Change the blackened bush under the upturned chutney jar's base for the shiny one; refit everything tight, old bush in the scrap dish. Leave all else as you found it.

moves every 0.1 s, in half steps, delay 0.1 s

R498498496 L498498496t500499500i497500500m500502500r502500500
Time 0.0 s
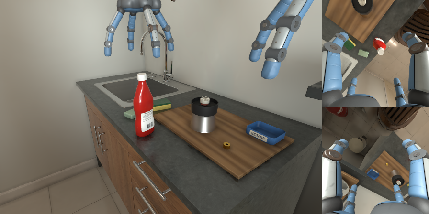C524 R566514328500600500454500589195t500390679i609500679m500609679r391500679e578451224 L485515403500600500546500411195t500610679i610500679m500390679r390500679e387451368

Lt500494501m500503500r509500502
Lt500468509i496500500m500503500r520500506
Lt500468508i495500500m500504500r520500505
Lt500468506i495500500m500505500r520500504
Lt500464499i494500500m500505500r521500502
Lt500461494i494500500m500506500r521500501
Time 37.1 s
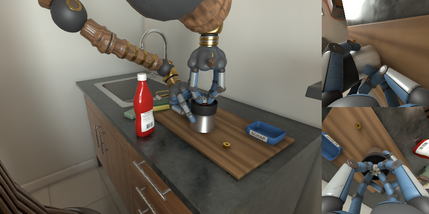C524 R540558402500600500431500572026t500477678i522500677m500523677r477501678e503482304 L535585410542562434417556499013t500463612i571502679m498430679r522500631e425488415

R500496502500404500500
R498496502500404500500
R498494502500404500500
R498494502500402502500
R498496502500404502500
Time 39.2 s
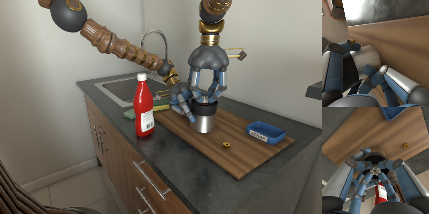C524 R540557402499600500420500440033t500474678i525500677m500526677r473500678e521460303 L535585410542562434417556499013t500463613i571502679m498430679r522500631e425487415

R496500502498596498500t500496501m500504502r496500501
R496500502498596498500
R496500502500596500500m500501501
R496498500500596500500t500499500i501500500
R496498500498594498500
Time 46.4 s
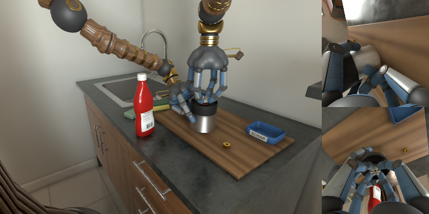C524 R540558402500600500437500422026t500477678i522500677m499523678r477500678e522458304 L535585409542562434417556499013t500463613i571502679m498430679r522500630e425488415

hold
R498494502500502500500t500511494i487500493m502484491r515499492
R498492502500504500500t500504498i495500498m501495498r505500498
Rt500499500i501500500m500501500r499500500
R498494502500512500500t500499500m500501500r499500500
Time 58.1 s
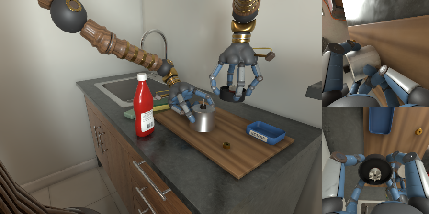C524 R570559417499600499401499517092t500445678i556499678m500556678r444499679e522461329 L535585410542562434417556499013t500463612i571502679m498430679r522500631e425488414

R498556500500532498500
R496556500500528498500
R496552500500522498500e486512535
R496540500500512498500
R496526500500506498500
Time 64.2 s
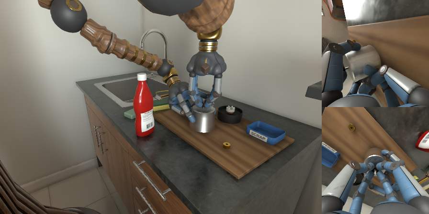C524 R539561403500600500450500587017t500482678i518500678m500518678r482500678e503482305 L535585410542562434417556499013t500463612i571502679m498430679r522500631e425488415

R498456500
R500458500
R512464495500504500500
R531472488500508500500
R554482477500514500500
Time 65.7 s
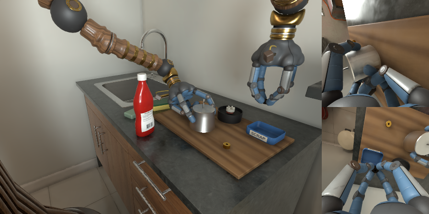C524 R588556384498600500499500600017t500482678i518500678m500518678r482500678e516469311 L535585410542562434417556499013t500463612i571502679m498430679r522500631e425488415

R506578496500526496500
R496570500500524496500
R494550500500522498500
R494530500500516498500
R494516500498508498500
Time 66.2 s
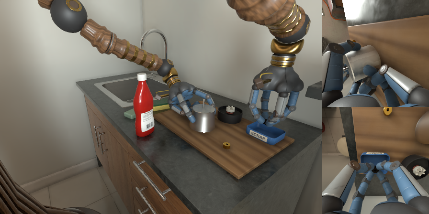C524 R589573384499600500520500598017t500482678i518499678m500518678r482500678e513473317 L535585410542562434417556499013t500463612i571502679m498430679r522500631e425488415

R496504500500504498500
hold
hold
hold
R498508500
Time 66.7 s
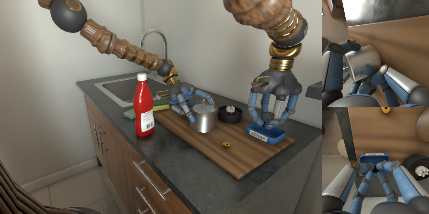C524 R589574384500600500522500598017t500482678i518499678m500518678r482500678e513473317 L535585410542562434417556499013t500463614i571502679m498430679r522500630e425488415

R500520500
R500528500
R498530500
R496522500
R496512502
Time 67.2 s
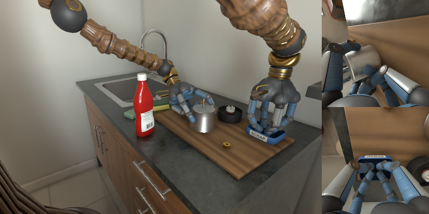C524 R590581384500600500522500598017t500482678i518499678m500518678r482500678e513474322 L535585410542562434417556499013t500463613i571502679m498430679r522500631e425488415

hold
Rt500510494r512499494
hold
R496498498
hold
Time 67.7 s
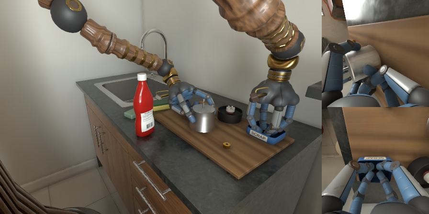C524 R590582384500600501522499598017t500482678i518500677m500518678r482500678e512474323 L535585410542562434417556499013t500463612i571502679m498430679r522500631e425488415

hold
R496496500498498500500t500508496i492499496m500490495r510499495
Rt500503498i497500498m500496498r504500498
R496498502500498500500t500499500i501500500m500501500r499500500
R496496500t500499500i501500500m500501500r499500500
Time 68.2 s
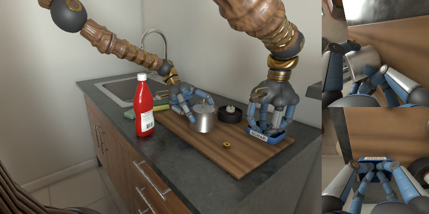C524 R590582384500600500520500598018t500481678i518500678m500519678r481500678e513474323 L535585410542562434417556499013t500463614i571502679m498430679r522500630e425488415

R496488500500498500500t500498500i502500500m500502500r498500500
R496478500t500498500i503500500m500502500r498500500e510490497
R498464500t500497500i504500500m500503500r497500500e511488489
R496456498m500504500r497500500e507490484
R476456492t500497500i503500501r497500500
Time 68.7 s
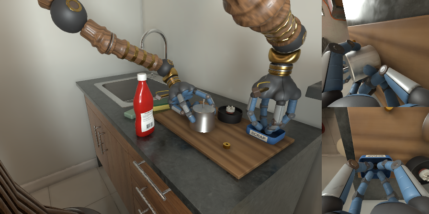C524 R590576384500600500520500598024t500478678i522500678m500522678r478500678e513473320 L535585410542562434417556499013t500463613i571502679m498430679r522500630e425488414

R459460485i502500501r497500500
R434474474i502500501
R414488464m500501501
R402496462500502500500e438546434
R400500462m500501500e436542440
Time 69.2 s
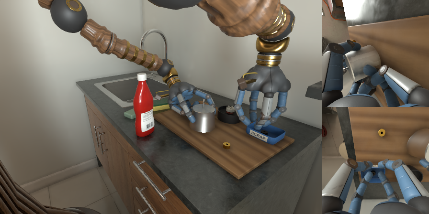C524 R574569377501600500520500598030t500475678i524500679m500525679r475500678e505480303 L535585410542562434417556499013t500463612i571502679m498430679r522500631e425488415

R404506464t500499501
R414514466
R435524476500502504500
R461530485
R480526493498500502500
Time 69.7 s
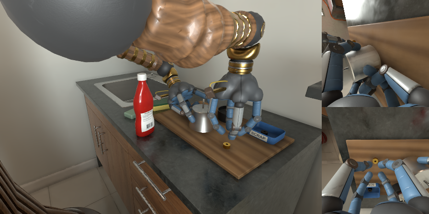C524 R552574368500600501521499598031t500474679i525500679m500525679r475500678e484493289 L535585410542562434417556499013t500463612i571502679m498430679r522500631e425487415

R492514497
R496506500
hold
hold
hold
R498504500t500498499i504500500m500503500r497500500
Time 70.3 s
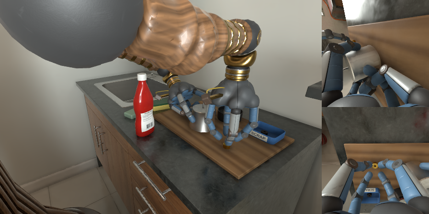C524 R552576368500600500521500598031t500474679i525500679m500525679r475500678e483493289 L535585410542562434417556499013t500463614i571502679m498430679r522500630e425487415

R498514500t500495499i506500500m500506500r494500500
R498522500t500495500
R498526500
R498520500
R498510500
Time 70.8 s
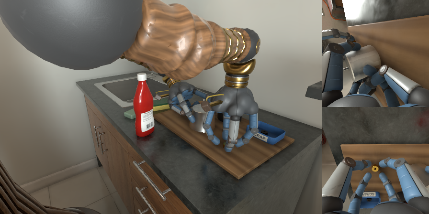C524 R552582368500600500521500598042t500469679i530500679m500531679r469500678e483494291 L535585410542562434417556499013t500463613i571502679m498430679r522500630e425487415

hold
hold
hold
hold
R498498500500502500500t500503500i498500500m500498500r502500500
R498500500t500509500i492500500m500492500r507500500
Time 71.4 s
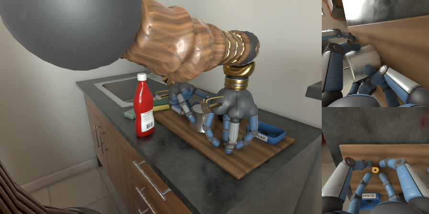C524 R552582368500600500521500598042t500469679i530500679m500531679r469500678e483494291 L535585410542562434417556499013t500463612i571502679m498430679r522500631e425487415

R498500500500502500500t500512500i488500500m500489500r511500500
R498500500500504500500t500512500i488500500m500488500r511500500
R498500502t500506500i494500500m500495500r510500500
R498500502500502498500t500504500i495500500m500495500r505500500
R498500502500502498500t500503498i496500498m500497498r502500498
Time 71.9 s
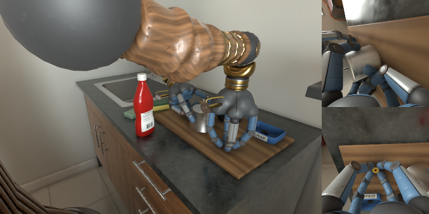C524 R552583368500600500524500597019t500482680i519500680m500521679r481500679e483494292 L535585410542562434417556499013t500463612i571502679m498430679r522500631e425487415

R498500500500502500500t500507496i490501495m500491495r507500495
R498492500500502500500t500510494i486501492m500486492r512500492
R498478500t500510494i485501491m500485491r514500492e510494495
R496458500500502500500m500485492r513500493e511490491
R496440498500506500500t500509495e511490491
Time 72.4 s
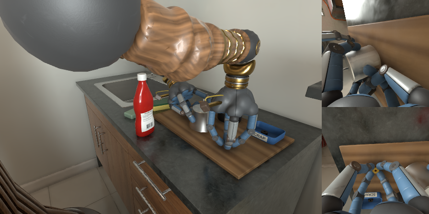C524 R552581368500600500526500597016t500484678i517500679m500519678r482500678e483494291 L535585410542562434417556499013t500463614i571502679m498430679r522500630e425488415

R498422500500514500500
R498410504500522500500
R493410514500526500500
R488418525500530502500
R479440549500530502500
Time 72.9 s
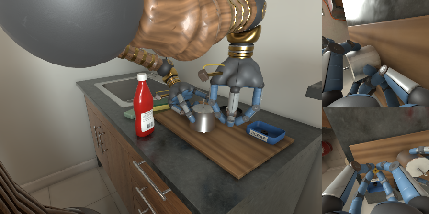C524 R552557369501600500543499590016t500484678i517500678m500519678r481500678e484493290 L535585410542562434417556499013t500463613i571502679m498430679r522500630e425487415

R472462568498530500500e519502549
R467482584498532500500e518504559
R464494592500532500500e514506567
R464502590500530500500e510506565
R467504580500530500500e508504561
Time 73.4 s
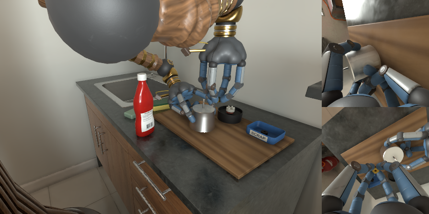C524 R545550388500600500566500575016t500484678i517500678m500519678r481500678e487494302 L535585410542562434417556499013t500463612i571502679m498430679r522500631e425487415

R474506560502530498500e503504548
R481510541502526498500
R489510521502518500500
R493506510502512500500
R498502502
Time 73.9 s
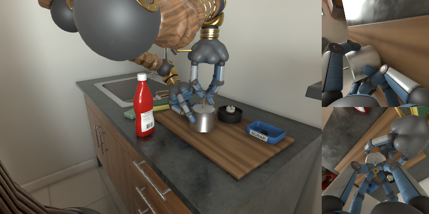C524 R539553403500600500583501556016t500484678i517500678m500519678r481500678e487496314 L535585410542562434417556499013t500463614i571502679m498430679r522500630e425488415

hold
hold
hold
R498502500
R498506500m502485492
R496508500
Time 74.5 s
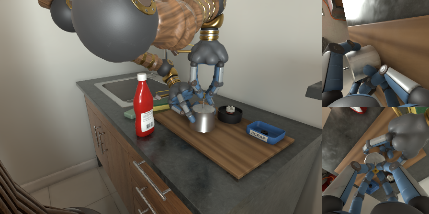C524 R539554403500600500584500554016t500484678i517500678m500519678r481500678e486496314 L535585410542562434417556499013t500463614i571502679m498430679r522500630e425487415

R496508498
R498510498
R498512500
R496518502
R496524502
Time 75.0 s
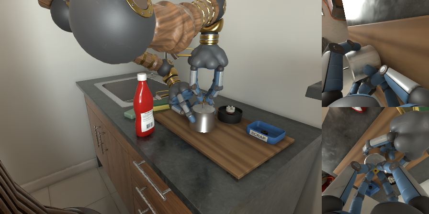C524 R539558403500600500584500554016t500484678i517499678m501519678r482500678e484497314 L535585410542562434417556499013t500463613i571502679m498430679r522500630e425487415

R498526500
R498524500
R498516500
R498508500i486502493m500485492
hold
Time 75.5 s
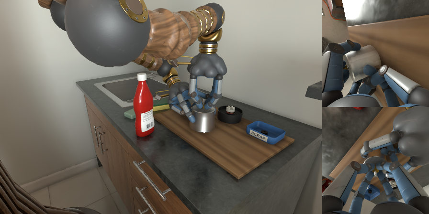C524 R539564403500600500584500554016t500484678i517499678m501519678r482500678e483498315 L535585410542562434417556499013t500463612i571502679m498430679r522500631e425487415

hold
Rt500507496i489502494m501488494r509500495
Rt500502499i496501498m500496498r503500499
R498500502500498498500t500499500i501500500m500501500r499500500
R498500500500496500500t500499500i501500500m500501500r499500500
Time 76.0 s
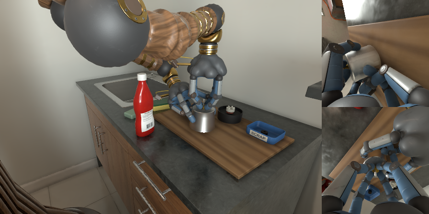C524 R539564403500600500584500554016t500483678i517500679m500519678r481500678e483498315 L535585410542562434417556499013t500463614i571502679m498430679r522500630e425487415

R496500500500496500500t500498500i502500500m500502500r498500500
R496498500t500498500i503500500m500502500
R498488500t500493500i507500500m501506500r494500500
R500478502498498500500t500487500i513500500m500512500r488500500
R510466507498494500500t500483500i516500500m500516500r483500500
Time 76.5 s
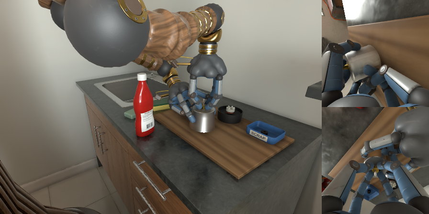C524 R540563403500600500583500556026t500478678i523500678m500524678r477500678e484497314 L535585410542562434417556499013t500463613i571502679m498430679r522500630e425487415

R525460514500490500500t500482500i518500500m500519500r481500500e548472509
R552468525500484500500t500482501i519500501m500519501r480500501e569456520
R578482535500478500500t500482501i519500501m500519501r480500501e582442537
R590492542500474500500t500482500i519500500m500519500r480500500e581434551
R591502544502474500500t500482500i519500500m500519500r481500500e570434559
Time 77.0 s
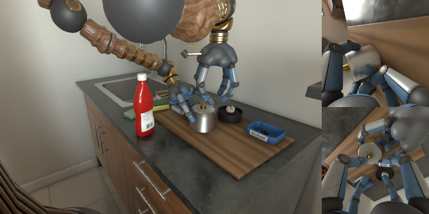C524 R551556408500600499575501566075t500453679i546500679m500547679r452500679e497489319 L535585410542562434417556499013t500463612i571502679m498430679r522500631e425488415

R576522537502474500500i514500500m500513500r487500500
R556540526502472498500t500493500r494500500
R533550514502472496500
R514548505502476496500
R500536500502482498500
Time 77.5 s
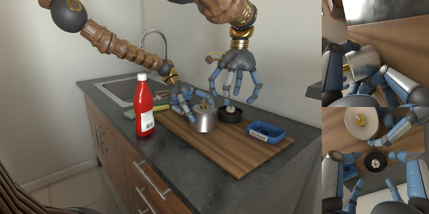C524 R571565417499600499553501585111t500435679i565500679m500565679r435500679e510476335 L535585410542562434417556499013t500463612i571502679m498430679r522500631e425488415

R496520500502486498500
hold
hold
hold
hold
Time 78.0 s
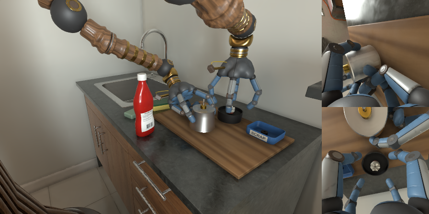C524 R571569417500600500546499589111t500434679i565500679m500565679r435500679e509476335 L535585410542562434417556499013t500463614i571502679m498430679r522500630e425488415

R496506500
R496516500
R496526500
R498532500
R496532500
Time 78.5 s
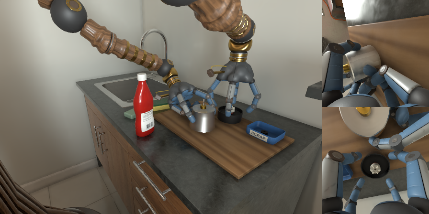C524 R571574417500600500546500589111t500434679i565500679m500565679r435500679e508477336 L535585410542562434417556499013t500463613i571502679m498430679r522500630e425488415

R496528500
R496518500
R496510500
hold
hold
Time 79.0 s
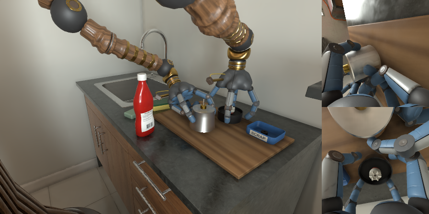C524 R571580417500600500546500589111t500434679i565500679m500565679r435500679e507477339 L535585410542562434417556499013t500463612i571502679m498430679r522500631e425488415

hold
Rt500506500i494500500m500494500r506500500
R498496500498502500500t500512500i488500500m500488500r511500500
Rt500512500i488500500m500488500r512500500
R496496500500502500500t500512500i488500500m500488500r512500500
R496496500500504500500t500502499i496500499m500496499r503500499
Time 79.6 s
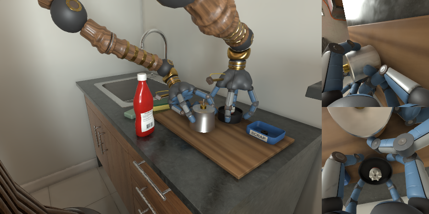C524 R571580417500600500547500588094t500444679i557500679m500557679r443500679e507477340 L535585410542562434417556499013t500463612i571502679m498430679r522500631e425488415

R496498500500504500500t500507497i488500496m500488496r511500497
Rt500513495i480500493m500479493r519500494
R496496500500502500500r520500494
R498486500
R498476498e510490497
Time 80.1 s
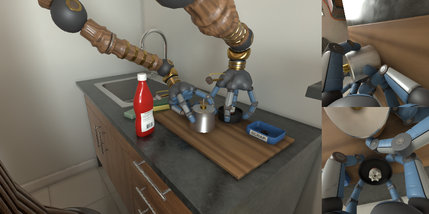C524 R571580417500600500550500587091t500445679i555499679m500556679r444500678e507477340 L535585410542562434417556499013t500463614i571502679m498430679r522500630e425488415

R496458498500502500500e513490489
R496440500500506500500e511490485
R498422500500510500500e513488483
R496408500500514500500e515486483
R492402497500518500500e513488483
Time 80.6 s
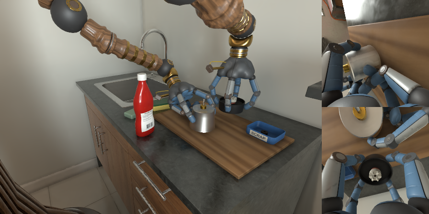C524 R571567417500600500554500584091t500445679i555499679m500555679r445500678e509476334 L535585410542562434417556499013t500463613i571502679m498430679r522500631e425488415

R482406495500520502500e509494483
R461428485500520502500e498508474
R442450474498518502500
R422474465498518502500
R410492460500520500500
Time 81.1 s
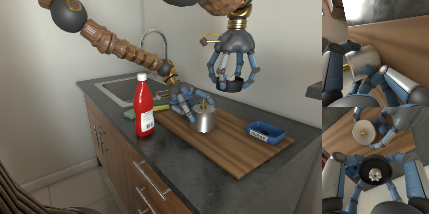C524 R563545413500600500568499574091t500445678i555499679m500555679r445500678e508479324 L535585410542562434417556499013t500463612i571502679m498430679r522500631e425488415

R408506460500520500500
R416512465498520502500e442546472
R438524474498520504500
R463530486498516502500
R480524493498512502500
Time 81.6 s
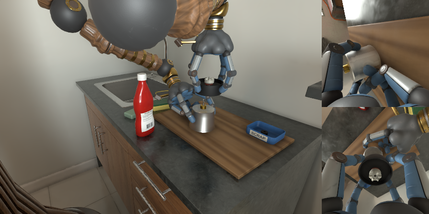C524 R542547404501600501581499559091t500445678i555499679m500555679r445500678e491493313 L535585410542562434417556499013t500463614i571502679m498430679r522500630e425488415

R492514497498508502500
R496506500
hold
hold
hold
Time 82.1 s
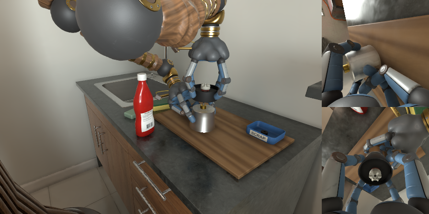C524 R540551403500600500584500554091t500445678i555499679m500555679r445500678e487495314 L535585410542562434417556499013t500463613i571502679m498430679r522500630e425488415

hold
R496506500
R496514500
R496522500
R496524500
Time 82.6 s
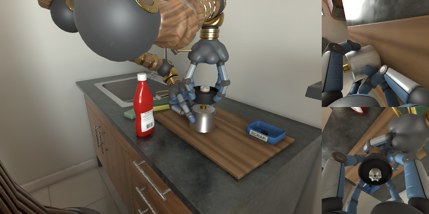C524 R539553403500600500584500554091t500445678i555499679m500555679r445500678e487496314 L535585410542562434417556499013t500463613i571502679m498430679r522500631e425488415

R496522500
R498516500
R498512500
R496510500
R496510500
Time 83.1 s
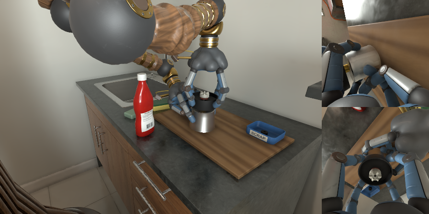C524 R539559403500600500584500554091t500445678i555499679m500555679r445500678e485497314 L535585410542562434417556499013t500463612i571502679m498430679r522500631e425488415

R498510500
R498510502
R496512502e506496500
R496512500
R496510500500500498500
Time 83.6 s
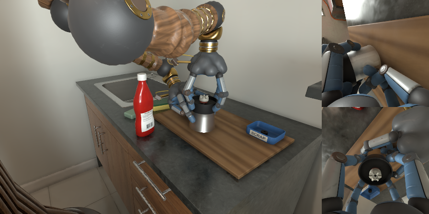C524 R539563403499600500584500554091t500445678i555500679m500556679r445500678e484497314 L535585410543562434417556499013t500463614i571502679m498430679r522500630e425488415

R496504500
hold
hold
Rt500510497i485500496m500485496r514500496
R498500500498498500500t500503499i495500499m500495499r505500499
R498500500498496500500t500499500i501500500m500501500r499500500
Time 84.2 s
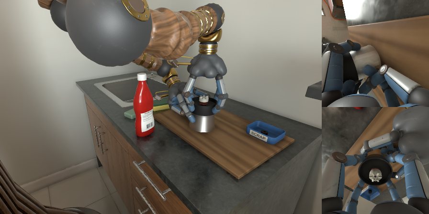C524 R539564403500600500584500554091t500445678i555500679m500556679r444500678e484498314 L535585410543561434417556499013t500463613i571502679m498430679r522500630e425488415

R496496500t500499500i501500500m500501500r499500500
R496488500t500498500i502500500m500502500r498500500
R498478500500500498500t500498500i502499500m500502500r498500500
R498464500t500494500i506499500m500505500r495500500
R498456500500502500500t500492500i510499500m500507500r493500500
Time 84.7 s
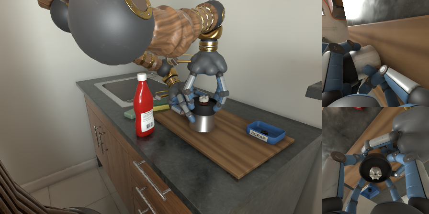C524 R539559403500600500584500555099t500441679i558500679m500559679r441499678e485497314 L535585410543562434417556499013t500463613i571502679m498430679r522500631e425488415

R498466502i510500500
R498482502i505500500m500504500
R498492500r498501500
Ri499500500
hold
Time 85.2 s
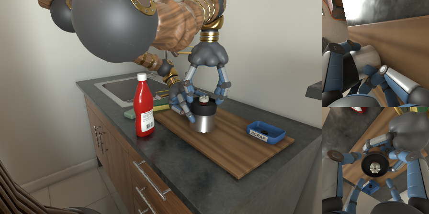C524 R540555403500600500584500554111t500434679i566500679m500565679r435500678e486496314 L535585410542562434417556499013t500463612i571502679m498430679r522500631e425488415

hold
R498498500500492500500t500505500i495500500m500494500r505500500
R498498500500480500500t500511500i489500500m500489500r511500500
R498498500500464500500t500512500i488500500m500488500r512500500e525484490
R498498500500446500500t500512500i488500500m500488500r511500500
R498498500500428500500t500511500i488500500m500488500r511500500
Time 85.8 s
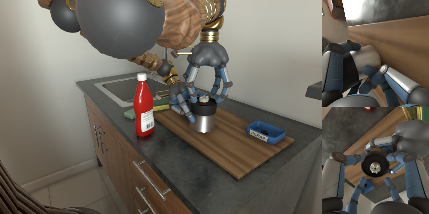C524 R540555403500600500566500575088t500447679i555500679m500554679r446500678e490494311 L535585410542562434417556499013t500463612i571502679m498430679r522500631e425488415

R496498500500414500500t500511500i488500500m500488500r511500500e543466481
R498496500500406500500t500511500i488500500m500488500r511500500
R498496500500404500500t500511500i487500500m500488500r511500500
R498498502502406500500t500511500i487500500m500488500r511500500e549456483
R498498500502406502500t500504500i494500500m500495500r510500500
